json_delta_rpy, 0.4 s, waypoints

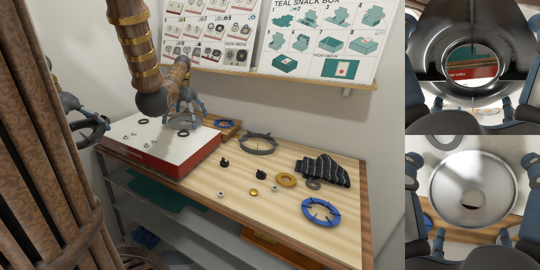R 626 -253 926, 0 1 -100, 84 54 0, 195, tips 0 -120 173, 120 0 173, 0 119 173, -120 0 173. L 296 127 982, 14 -10 -98, -17 98 -12, 195, tips 0 126 167, 127 0 167, 0 -127 167, -127 0 167. Base. Camera -374 -473 1362, 88 11 -47, 12 -99 -1

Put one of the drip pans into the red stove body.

{"right": {"position": {"x": -0.6, "y": 0.2, "z": -12.1}, "rotation": {"roll": 0.0, "pitch": -0.1, "yaw": 0.0}, "thumb": {"thumb_x": 0.0, "thumb_y": -0.2, "thumb_z": -0.4}, "index": {"index_x": 0.4, "index_y": 0.0, "index_z": -0.2}, "middle": {"middle_x": 0.0, "middle_y": 0.4, "middle_z": -0.2}, "ring": {"ring_x": 0.4, "ring_y": 0.0, "ring_z": -0.1}}, "left": {"position": {"x": -0.1, "y": 0.0, "z": 0.9}, "thumb": {"thumb_x": -3.0, "thumb_y": -42.0, "thumb_z": 11.1}, "index": {"index_x": -67.0, "index_y": 0.0, "index_z": 12.0}, "middle": {"middle_x": 1.9, "middle_y": 65.0, "middle_z": 13.0}, "ring": {"ring_x": 60.9, "ring_y": -1.0, "ring_z": 13.0}}, "base": {"forward": 0.1, "left": -0.1, "turn_left": 0.0}}
